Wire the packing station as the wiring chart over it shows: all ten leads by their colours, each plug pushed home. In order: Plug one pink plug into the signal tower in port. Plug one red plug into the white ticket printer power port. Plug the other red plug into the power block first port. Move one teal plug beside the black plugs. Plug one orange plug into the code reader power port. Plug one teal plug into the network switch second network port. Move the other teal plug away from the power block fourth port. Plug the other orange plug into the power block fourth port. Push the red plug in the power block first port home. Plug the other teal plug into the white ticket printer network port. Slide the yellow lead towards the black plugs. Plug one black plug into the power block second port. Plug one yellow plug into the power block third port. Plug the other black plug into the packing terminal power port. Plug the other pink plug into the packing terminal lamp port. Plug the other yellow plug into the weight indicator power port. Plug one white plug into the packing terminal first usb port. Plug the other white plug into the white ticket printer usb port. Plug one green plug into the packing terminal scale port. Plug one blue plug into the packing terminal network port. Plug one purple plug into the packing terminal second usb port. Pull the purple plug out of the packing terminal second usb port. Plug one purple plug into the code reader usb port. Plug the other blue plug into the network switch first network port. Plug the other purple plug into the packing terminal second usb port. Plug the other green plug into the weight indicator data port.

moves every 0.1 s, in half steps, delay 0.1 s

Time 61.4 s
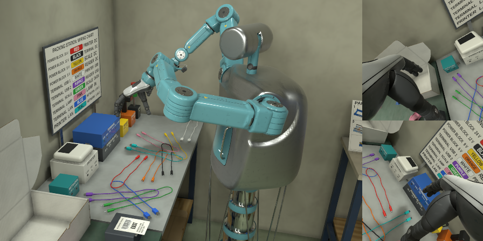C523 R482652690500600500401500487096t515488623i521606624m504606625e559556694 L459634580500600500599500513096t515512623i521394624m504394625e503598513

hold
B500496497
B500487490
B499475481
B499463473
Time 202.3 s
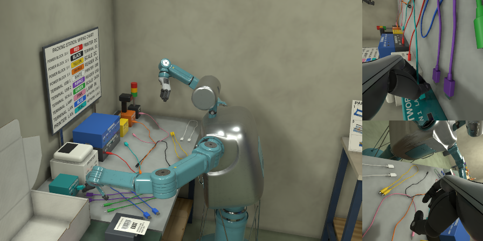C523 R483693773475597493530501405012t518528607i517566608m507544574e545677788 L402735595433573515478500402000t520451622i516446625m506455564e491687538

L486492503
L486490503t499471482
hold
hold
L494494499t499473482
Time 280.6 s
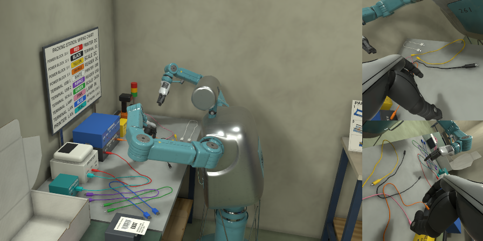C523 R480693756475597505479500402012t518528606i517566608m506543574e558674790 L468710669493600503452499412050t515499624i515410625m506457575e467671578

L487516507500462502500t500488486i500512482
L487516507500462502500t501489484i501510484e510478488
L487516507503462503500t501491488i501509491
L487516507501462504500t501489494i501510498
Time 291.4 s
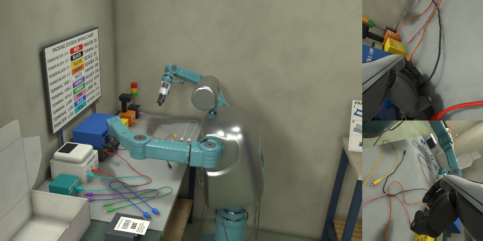C523 R481693756475597505479500402012t518528606i517566608m506543574e558674790 L421736694472596499480493402001t519466606i520444607m506455563e463687610

L494498499501502506500t500485493i502515490m500501501
L489498498502504510500t502480488i504520485e498492492
L485496497503506514500
L483496498503506514500t501479488i504521484m500499499
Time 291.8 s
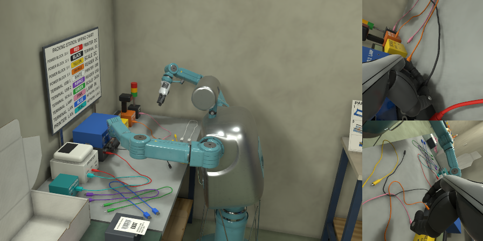C523 R481693756475597505479500402012t518528606i517566608m506543574e558674790 L420737694468595501478493403000t519465606i519444608m506456564e463686610

L481494496503506514500
L478494495503506514500
L476494495502504510500
L477494497503504503500t500480486i504521485
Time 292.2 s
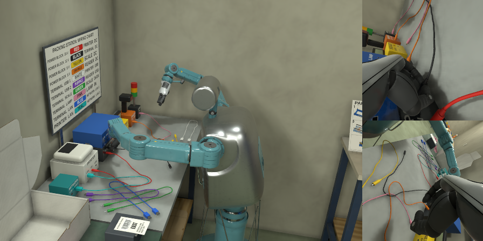C523 R481693756475597505479500402012t518528606i517566608m506543574e558674790 L418736694460591504473493404000t521464606i519443608m506455563e463687608

hold
hold
hold
R489502496500496500500 L487498499t499489494i502512493
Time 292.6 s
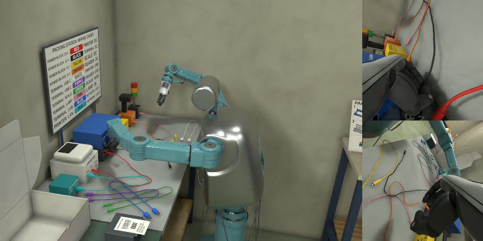C523 R481693756475597505479500402012t518528606i517566608m506543574e557674790 L418736695460592506471493405000t522464606i519443608m506455563e463687608

R479502490500488498500 L490500500t499500500i500501500
R464500486499478494500 L494500501t500501500i500499500
R455502481500470492500 L498498500t500502500i501498500
R454508477500466492500 L504490499t500502500i500498500
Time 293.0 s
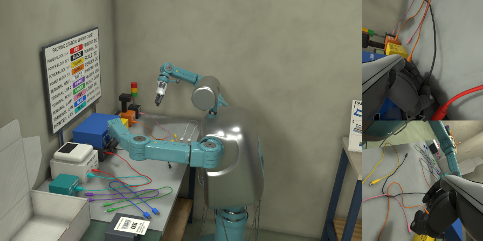C523 R474693753478597501493500400012t518528606i517566608m506543574e547671787 L418736695459591506472493404003t522466606i519442608m506455563e462687608

R460516478500464490500 L508476498t500503501i500498500
R475530481500462490500 L510454498t498507500i499492499m500501504
R488544484502462491500 L511442495t497505500i499493499m500502507
R499554488504462491500 L512448489t497503500m500502507
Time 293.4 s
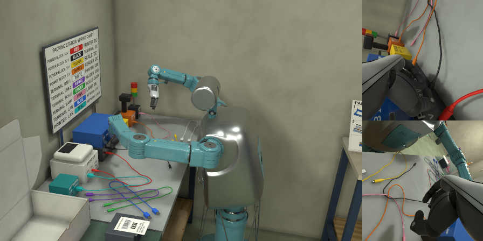C523 R469698749484599497517499401012t518528606i517566608m506543574e536670783 L419729694459591506472493404010t521471606i518437608m506455565e462684607

R506558488504462491500 L508456480500500498500t498500500i499499500m500500506e501470479
R506560488504462491500 L508448463499498496500m500500505
R508560490505464493500 L511430450499498496500t499500500
R508560490505464493500 L516426435501498496500
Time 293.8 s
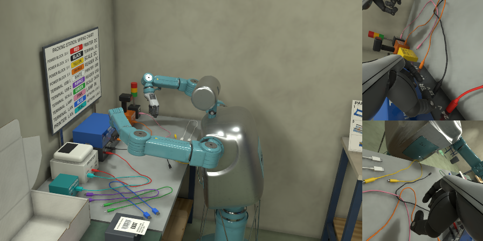C523 R470712747492600496547500412012t518528606i517566608m506543574e527674780 L422716687461592505473494404012t518472606i517434608m506457573e463676599

R508560488506462490500e469512482 L518436424501498494500
R508560488506462492500e465512481 L521454411501498494500
R511554487506462492500e474512483 L523468401501498494500
R523544483506462492500 L526478396501498494500
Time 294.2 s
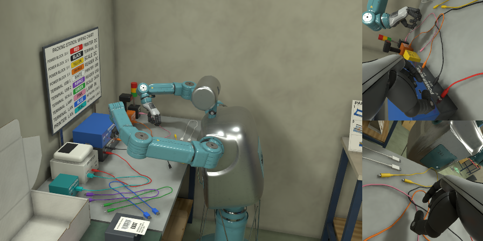C523 R472723745498600498567500426012t518528606i517566608m506543574e522676777 L426706672463593505474495404012t518472606i517434608m506457574e465672587

R532534478509462494500 L525480394501498494500e532496405
R543524474509462496500 L527482392499498494500
R551514470507462494500 L527482392499498494500
R553510470507464494500 L527482393501498494500
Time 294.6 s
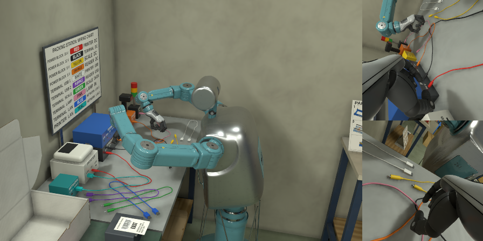C523 R480730740502600505585501447012t518528606i517566608m506543574e519678776 L431702649466594505475496403012t518472606i517434608m506457574e471672566

R553510470509464496500 L525482394501498494500
R555510469509462496500 L525484392501498494500e550510431
R553510470509462496500e494482493 L525484392499498494500e557506436
R549514473507466496500e491476488 L527482392499498494500
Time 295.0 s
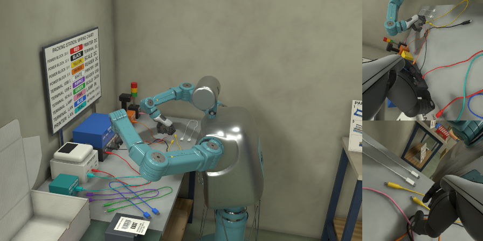C523 R493732733503599513597501476012t518528606i517566608m506543574e518677775 L438697624470595505477498403012t518472606i517434608m506457574e484675546

R542518476508472498500e489484488 L525482394501498494500
R529520485506480499500e490498492 L524484398501500494500
R516518490502488498500 L520484407499500494500
R507510496 L517486429499498494500
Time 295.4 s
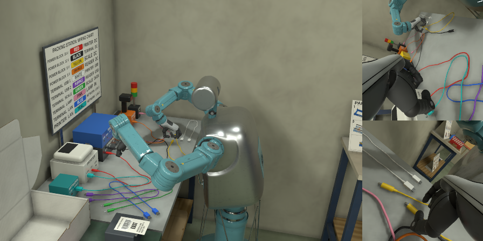C523 R499736730501599517600501491012t518528606i517566608m506543574e516675773 L443694604473596506478500403012t518472606i517434608m506457574e493677538

R502504500500498500500 L512492452
L505498476
R500500500 L500500492
hold
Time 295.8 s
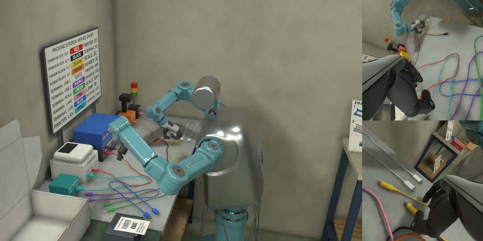C523 R499737729501599517600500493012t518528606i517566608m506543574e516675773 L445693596475597506479500402012t518472606i517434608m506457574e499679534

hold
R498504502500512500500
R499506504500522500500
R499508506500528500500
R497510507500526500500
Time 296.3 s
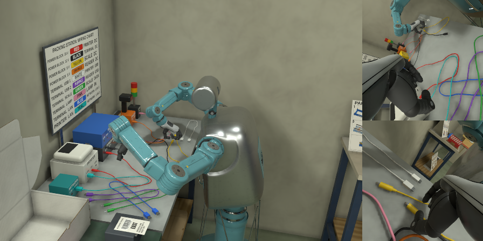C523 R499737730502599517599500485012t518528606i517566608m506543574e517676774 L445693596475597505479500402012t518472606i517434608m506457574e499678534

R499514504500516498500
R500518500
R500522500
R500520500
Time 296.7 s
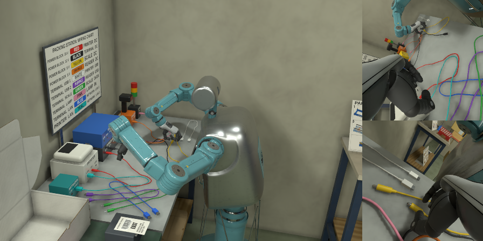C523 R499740731505598516596499473012t518528606i517566608m506543574e518678775 L445693596475597505479500402012t518472606i517434608m506457574e499678534

R500514500
R500508500
hold
hold
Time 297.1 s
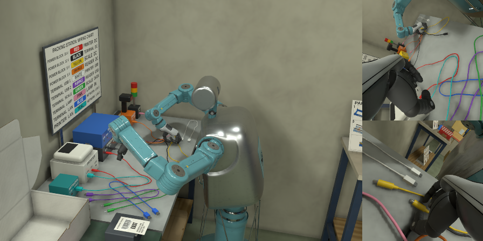C523 R499743731505598517596499473012t518528606i517566608m506543574e518679775 L445693596475597505479500402012t518472606i517434608m506457574e499678534

hold
Rt500504500i500496500
Rt500505500i501495500
Ri501495500
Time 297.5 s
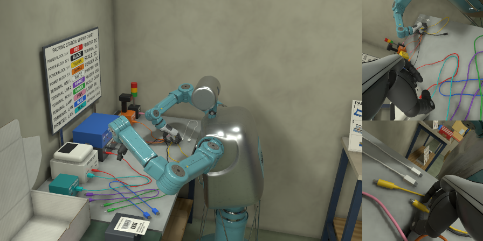C523 R499743731505598517596500473011t518528606i517566608m506543574e518679775 L445693596475597505479500402012t518472606i517434608m506457574e499678534

Ri501495500
Ri500495500
Rt500502500i500495500
Rt500502500i500495500
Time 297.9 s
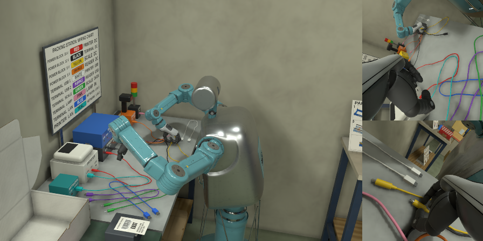C523 R499743731505598516596500473003t518533606i518559608m506543574e518679775 L445693596475597505479500402012t518472606i517434608m506457574e499678534

Ri500499500
Rt500502499i500497498
Rt500505498i501494497m500500497
Rt501507497i502492496
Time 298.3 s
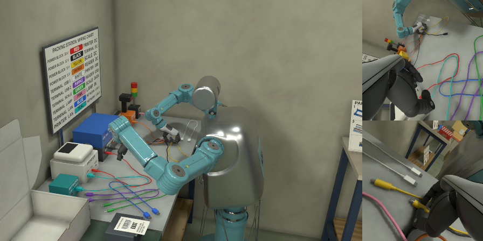C523 R499743731505598516596499473002t518534606i518557608m506543574e518679775 L445693596475597505479500402012t518472606i517434608m506457574e499678534

Rt501507497m500500497
R500498500m500500497
R500492500m500500497
R500482500t501507497i501493496m500500497
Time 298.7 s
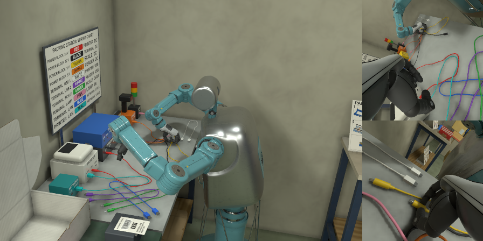C523 R499743731505598517596499473000t518534606i520556608m507544570e518679775 L445693596475597505479500402012t518472606i517434608m506457574e499678534

R500468500m500500497
R500462500
R500476500m500500497
R500492500
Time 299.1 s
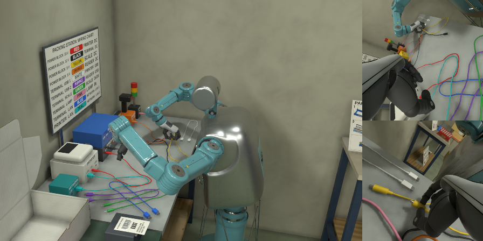C523 R499736731505599516596500473000t518535606i520556608m507544566e519676775 L445693596475597505479500402012t518472606i517434608m506457574e499678534

hold
Rm500501498
R496498499500498500500
R487492497500494502500
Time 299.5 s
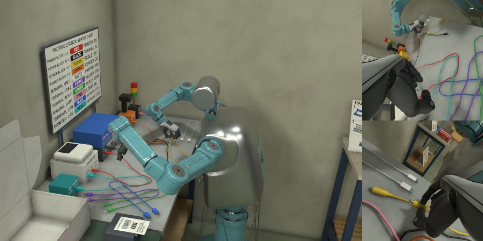C523 R499736731505599516596500474001t518535606i520556608m507544563e519676775 L445693596475597505479500402012t518472606i517434608m506457574e499678534

R472484496503486503500
R456472494503478503500e468478468
R441464491501470504500e460456451
R430458491501464506500e463440443
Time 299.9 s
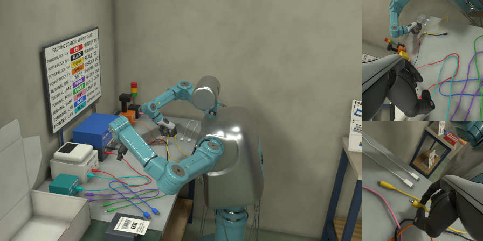C523 R492732730501598518599502485001t518535606i520556608m507545563e515674771 L445693596475597505479500402012t518472606i517434608m506457574e499678534

R426454492504462507500e467428434
R426454490504462507500e474430430
R426454490502462508500e479442433
R426454490500462508500e482454436
